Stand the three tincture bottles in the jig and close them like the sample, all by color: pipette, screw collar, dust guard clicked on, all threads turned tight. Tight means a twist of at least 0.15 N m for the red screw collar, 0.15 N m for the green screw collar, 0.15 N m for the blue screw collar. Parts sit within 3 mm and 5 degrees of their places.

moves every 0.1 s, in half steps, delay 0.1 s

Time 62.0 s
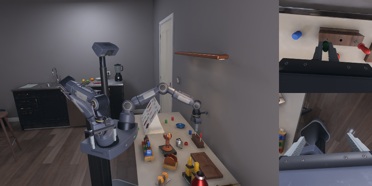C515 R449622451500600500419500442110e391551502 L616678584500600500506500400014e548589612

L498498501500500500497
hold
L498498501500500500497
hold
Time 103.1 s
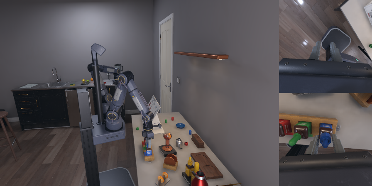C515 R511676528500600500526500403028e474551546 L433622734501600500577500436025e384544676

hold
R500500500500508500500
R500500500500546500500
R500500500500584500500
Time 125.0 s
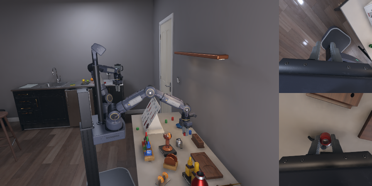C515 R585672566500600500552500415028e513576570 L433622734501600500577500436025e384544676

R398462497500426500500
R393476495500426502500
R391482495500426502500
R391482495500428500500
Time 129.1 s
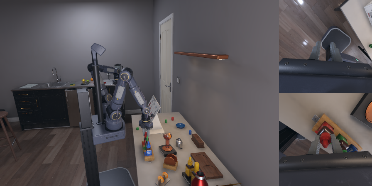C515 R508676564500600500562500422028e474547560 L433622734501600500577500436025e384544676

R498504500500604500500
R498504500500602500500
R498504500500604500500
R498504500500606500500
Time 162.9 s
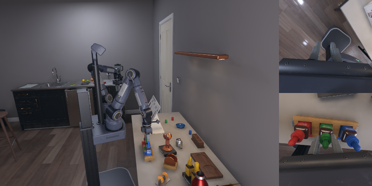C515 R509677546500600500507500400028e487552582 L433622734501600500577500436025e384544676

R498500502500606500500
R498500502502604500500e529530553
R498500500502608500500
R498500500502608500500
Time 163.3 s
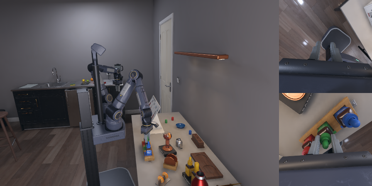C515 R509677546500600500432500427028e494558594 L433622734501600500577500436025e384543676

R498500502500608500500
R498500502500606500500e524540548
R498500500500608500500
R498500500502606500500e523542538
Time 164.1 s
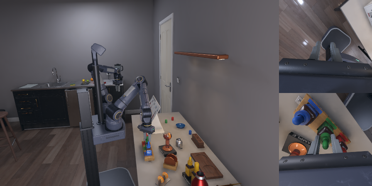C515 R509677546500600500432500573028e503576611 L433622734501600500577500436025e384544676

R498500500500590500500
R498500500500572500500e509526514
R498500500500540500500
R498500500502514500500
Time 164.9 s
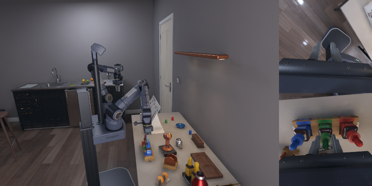C515 R509677546500600500490500599028e505581615 L433622734501600500577500436025e384543676

hold
hold
hold
hold
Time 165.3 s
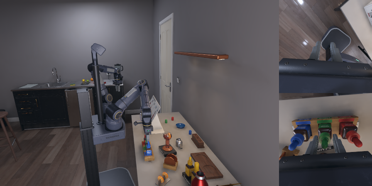C515 R509677546500600500490500599039e505581615 L433622734501600500577500436025e384543676

R498500498500492500500
R498500498500454500500
R498498498500414500500e492474482
R498498498500398500500
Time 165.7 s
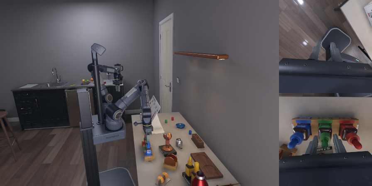C515 R509677546500600500466500594039e504578613 L434622734501600500577500436025e384543676

R498500500500396500500
R498498500500392500500e484464472
R498498500500396500500
R498500500500394500500
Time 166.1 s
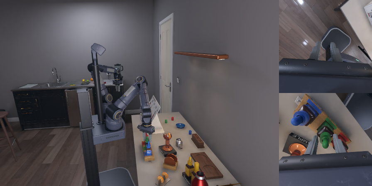C515 R509677546500600500409500541039e500570607 L433622734501600500577500436025e384543676

R498500500500394500500e481464463
R498498498500394500500
R498498498500394500500
R498498498500392500500e477464454
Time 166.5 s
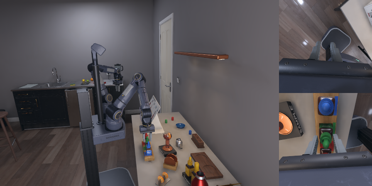C515 R509677546500600500404500473039e497563600 L433622734501600500577500436025e384544676

R498500500500394500500
R498500500500394500500
R498498500500396500500
R498498500498394500500e475478456
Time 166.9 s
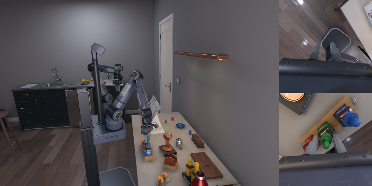C515 R509677546500600500464500407039e490554585 L433622734501600500577500436025e384543676

R498500500498396500500
R498500500500394500500
R498498498500394500500
R498498498500394500500e480490459
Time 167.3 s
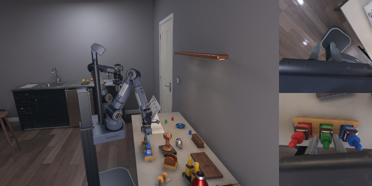C515 R509677546500600500542500409039e484550574 L433622734501600500577500436025e384543676

R498498500500398500500
R498500500500412500500
R498500500500430500500
R498498500500460500500
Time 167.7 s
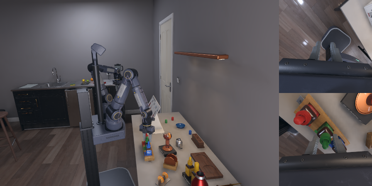C515 R509677546500600500591500459039e481549567 L433622734501600500577500436025e384544676

R500498500500486500500
hold
R498500500500502500461
hold
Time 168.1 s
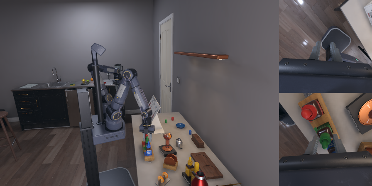C515 R509677546500600500596500470039e481548566 L433622734501600500577500436025e384544676

hold
hold
hold
hold
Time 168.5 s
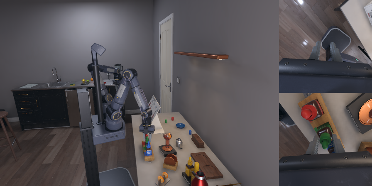C515 R509677546500600500595500470028e481548566 L433622734501600500577500436025e384544676

R498500500500506500500
R498500500500544500500
R498500500500586500500e518506539
R498500502500604500500
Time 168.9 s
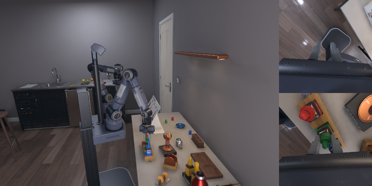C515 R509677546500600500590500456028e481549567 L433622734501600500577500436025e384544676

R500500502500608502500
R498500500500604502500
R498500500500606500500e526518553
R498500502500608500500
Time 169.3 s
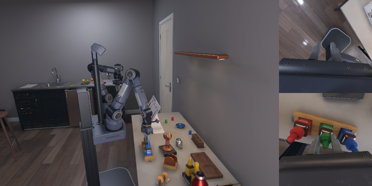C515 R509677546500600500521500402028e487552581 L433622734501600500577500436025e384544676

R498500502502606500500
R498500502502606500500e529528553
R498500500502608500500
R498500500500606500500
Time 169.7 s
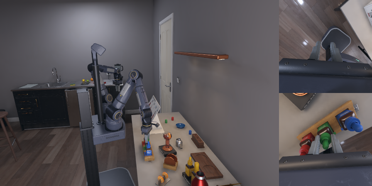C515 R509677546500600500443500418028e493558592 L433622734501600500577500436025e384543676

R498500500500608500500e527538553
R498500500500608500500
R498500500500606500500
R498500500500606500500e520540539
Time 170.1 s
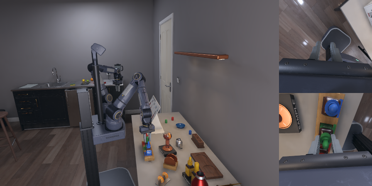C515 R509677546500600500403500476028e498564601 L433622734501600500577500436025e384543676

R498500500500606500500
R498500500500606500500e519542535
R498500500500604500500
R498500500500592500500
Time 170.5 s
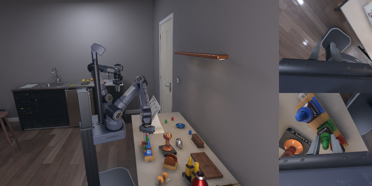C515 R509677546500600500416500554028e502573609 L433622734501600500577500436025e384544676

R498500500500576500500e512528519
R496500499500544500500
hold
hold
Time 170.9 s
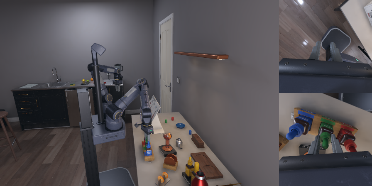C515 R509677546500600499455501589028e504578613 L434622734501600500577500436025e384543676

R498500500502518500500
R498500500502532500500
R496500499500526500500
hold
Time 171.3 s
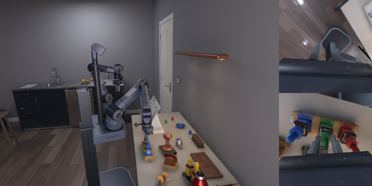C515 R510677546500600500465500594028e505579613 L433622734501600500577500436025e384543676

hold
R496500499500506500511
hold
hold
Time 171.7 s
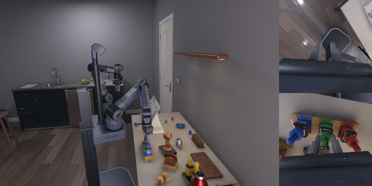C515 R510677546501600500469500595028e505579613 L433622734501600500577500436025e384543676

hold
hold
hold
R498496498
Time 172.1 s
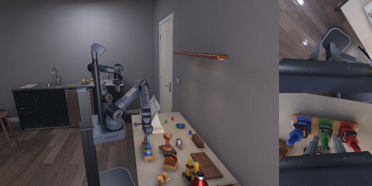C515 R509677546500600500470500596039e505579613 L433622734501600500577500436025e384543676

R498484500
R498466500
R498442500e472482516
R494424501e464478523
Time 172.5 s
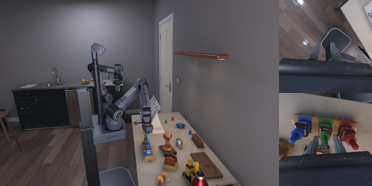C515 R509674546501600500471500596039e503578614 L434622734501600500577500436025e384543676

R476420509e453474529
R457426517e444474533
R446440521e445482535
R444458521
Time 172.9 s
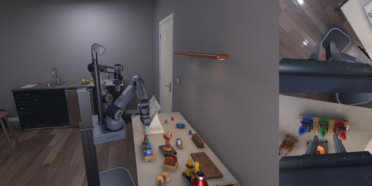C515 R503656549501600500471501596039e489571623 L433622734501600500577500436025e384543676

R457474517
R473486511
R487494503
hold
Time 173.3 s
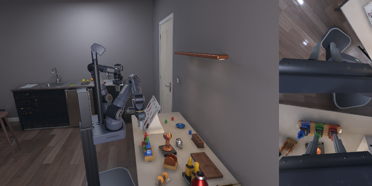C515 R496651552501600500471501596039e484571627 L433622734501600500577500436025e384543676

hold
hold
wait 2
R499500496
hold
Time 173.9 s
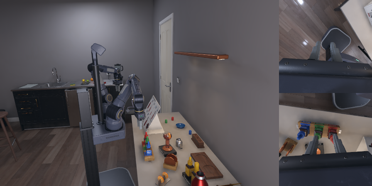C515 R495651552500600500471500596039e484570626 L433622734501600500577499436025e384543676

hold
hold
B503502504
B512509515
B524519531
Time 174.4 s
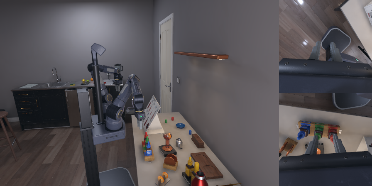C515 R496651552501600500470500595039e485570627 L433622734501600500577500436025e384543676

R503498507 B535527544
B541532552
B542534554
B540532552
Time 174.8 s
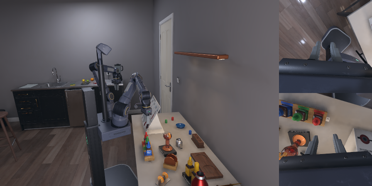C515 R515651584500600500457500590039e493570659 L427622754500600500585500448025e386543691

B535527545
B524519532
B512510516
hold
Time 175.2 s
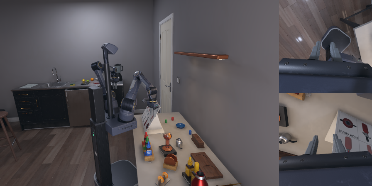C515 R526650610500600499447501585039e496570678 L419622770501600500591499458025e386544700

R500500491502500501500
hold
R501500503
hold
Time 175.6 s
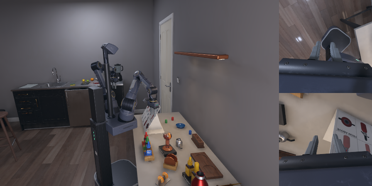C515 R526650610500600500446500584039e496570679 L418622769501600500591500458025e386543700

hold
hold
R499484497500490500500
R500466500500480500500
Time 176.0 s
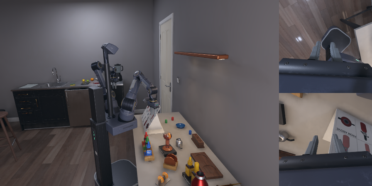C515 R526650610500600500446500584039e496570679 L418622770501600500591500458025e386543701

R505440507500464500500
R510420514500452500500
R520420526500446500500
R529430540500446500500
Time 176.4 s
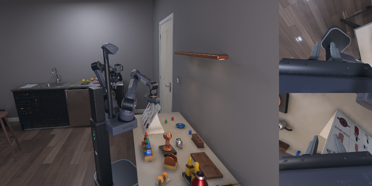C515 R528636613500600500423500564039e485564677 L418622770501600500591500458025e386543701

R540448553500446500500
R550464564502444501503
R556484574502440501500
R559500581500438500500
